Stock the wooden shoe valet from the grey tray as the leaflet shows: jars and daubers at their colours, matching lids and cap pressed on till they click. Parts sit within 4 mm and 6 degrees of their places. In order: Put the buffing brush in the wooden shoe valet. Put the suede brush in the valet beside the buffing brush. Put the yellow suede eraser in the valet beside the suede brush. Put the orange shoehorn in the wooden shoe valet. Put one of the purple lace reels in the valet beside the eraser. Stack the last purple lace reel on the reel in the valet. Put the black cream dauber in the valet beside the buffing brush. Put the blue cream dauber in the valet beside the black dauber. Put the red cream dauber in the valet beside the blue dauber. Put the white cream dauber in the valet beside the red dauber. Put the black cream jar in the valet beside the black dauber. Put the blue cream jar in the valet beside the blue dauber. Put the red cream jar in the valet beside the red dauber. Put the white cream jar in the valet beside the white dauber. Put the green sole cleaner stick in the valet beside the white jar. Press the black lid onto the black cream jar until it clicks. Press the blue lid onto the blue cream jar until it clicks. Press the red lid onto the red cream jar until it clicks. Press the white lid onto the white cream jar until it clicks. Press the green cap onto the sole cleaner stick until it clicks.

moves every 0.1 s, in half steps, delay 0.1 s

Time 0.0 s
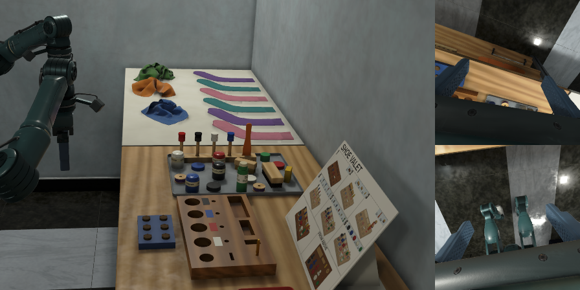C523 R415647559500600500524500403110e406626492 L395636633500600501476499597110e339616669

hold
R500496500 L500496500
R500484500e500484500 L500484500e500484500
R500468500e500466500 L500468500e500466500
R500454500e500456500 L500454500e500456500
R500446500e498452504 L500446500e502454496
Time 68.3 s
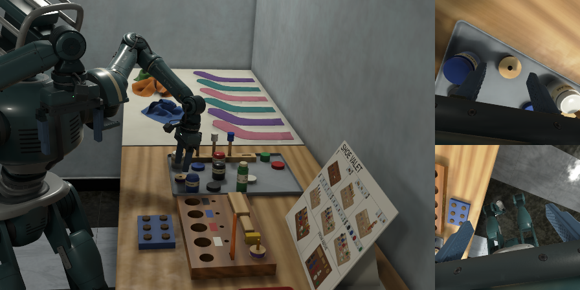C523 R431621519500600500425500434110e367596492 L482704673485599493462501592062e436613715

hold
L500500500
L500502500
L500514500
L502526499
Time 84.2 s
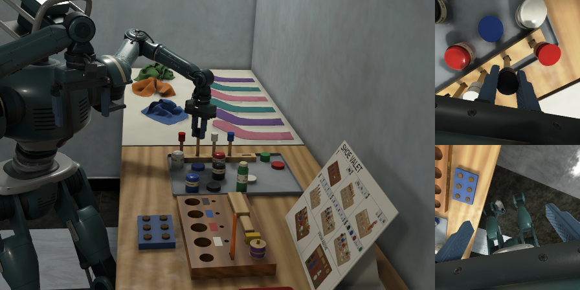C523 R428621558500600500425500434110e364596531 L495691717497600493421502561026e432618755

L509450441500510503500
L514476411500514500500
L516494397500516500500
L515498395500516500500
L515500395500516500500e595532471
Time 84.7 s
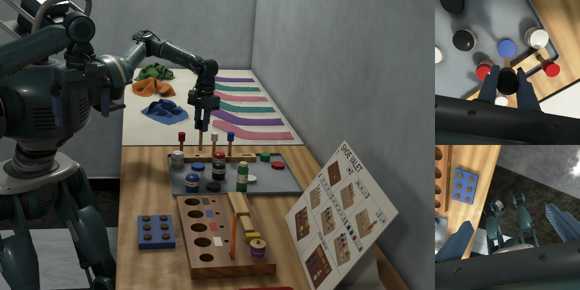C523 R428621558500600500425500434110e363595531 L498680699496600494427501568026e444618753

L516500397500518500500e598540461
L518502395498518501500
L516502397498516501500
L516502397499516498500
L516504397499516498500
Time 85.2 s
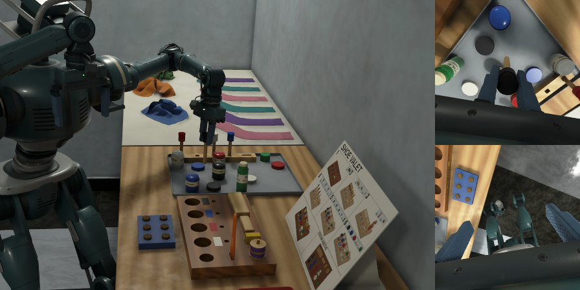C523 R428621558500600500425500434110e364596531 L502680672494600494438501579026e470628741

L515506395500516500500
L516506397500516500500
L516506397499516498500e559536405
L516508397499516498500e549530405
L515512405500516500500e541522406
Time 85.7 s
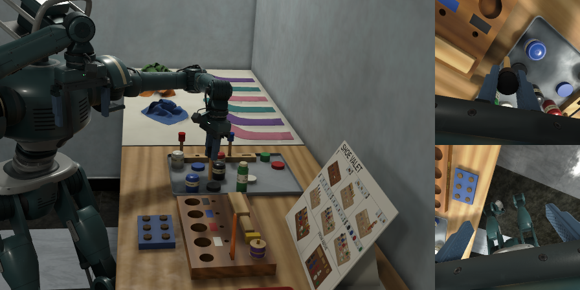C523 R428621558500600500425500434110e364595531 L506681644493600495451501587026e491640718

L513518419500514500500e528520420
L508522447499508498500
L504528475
L501520494
hold
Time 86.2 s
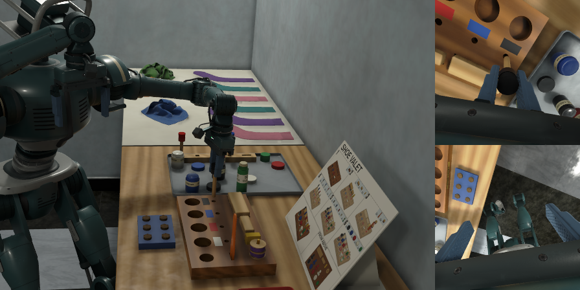C523 R428621558500600500425500434110e363595531 L509686626493600496459501591026e497645701

L500500500
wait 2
L500500500500502500500
L499502498
L499504498
L500508500
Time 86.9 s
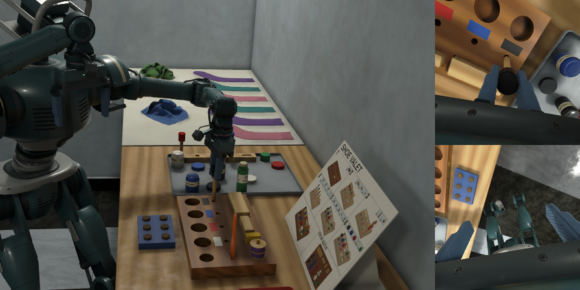C523 R428621558500600500425500434110e363596531 L509687626493600496460501592026e497646701

L500510500
L500512500
L500516500
L500522500
L500524500
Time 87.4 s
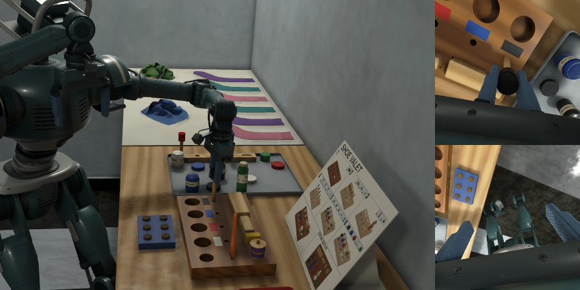C523 R428621558500600500425500434110e363596531 L509690626493600496460501592026e497647701

L500522500
L500514500
hold
hold
hold
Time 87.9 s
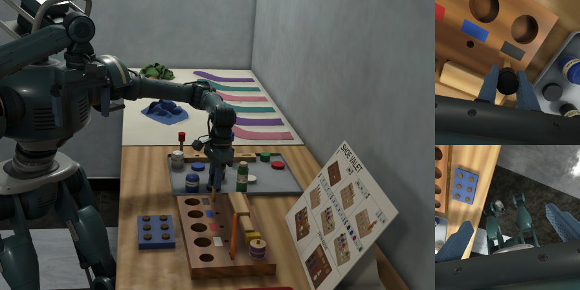C523 R428621558500600500425500434110e363596531 L509694626493600496460501592026e497648701

L500500500500500500521
hold
hold
hold
hold
hold
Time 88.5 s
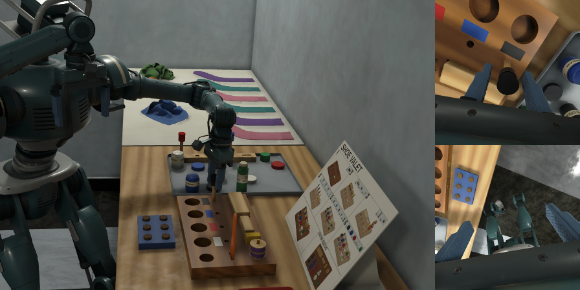C523 R428621558500600500425500434110e363596531 L509694626493600496460501592047e497648701

L500478500
L500442500
L501420512498496501500
L505424531498488501500
L510446557500478500500
